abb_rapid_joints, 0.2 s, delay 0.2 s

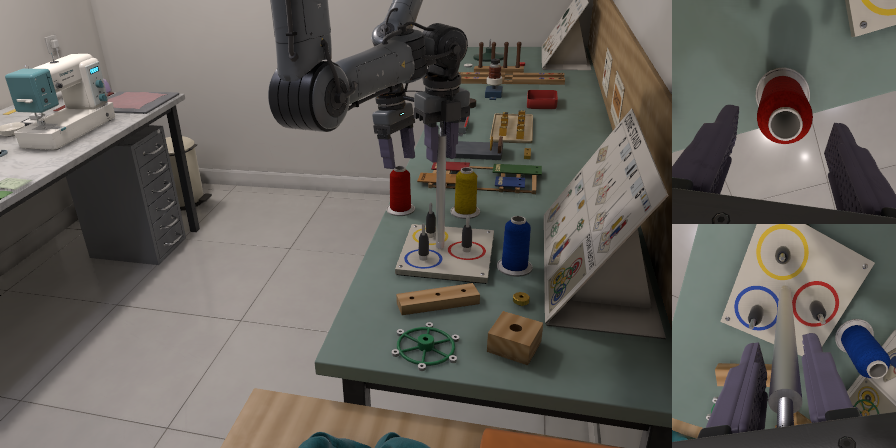R joints 0 11 -72 105 33 -96 92, 199 39 233, 0 0 -100, 81 59 -1, 29. L joints 23 57 -119 113 17 -51 -114, 75 238 136, 13 -6 -99, -44 -90 0, 66. Torso joints 776. Base. Camera 347 -1099 688, -28 84 -47, 96 28 -7
T_ROB_R: MoveAbsJ [0.1,10.6,-71.7,105.0,33.4,-96.3,92.5], vmax, fine, tool0;
T_ROB_R: g_MoveTo 29.5;
T_ROB_L: MoveAbsJ [23.0,56.6,-119.4,113.2,16.6,-51.0,-113.9], vmax, fine, tool0;
T_ROB_L: g_MoveTo 66.3;
Set_torso [776.3];
Set_base [0.0,0.0,0.0];

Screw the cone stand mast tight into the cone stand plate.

T_ROB_R: MoveAbsJ [-3.8,10.5,-64.2,106.2,10.9,-95.6,53.4], vmax, fine, tool0;
Set_base [-0.1,-0.1,0.0];
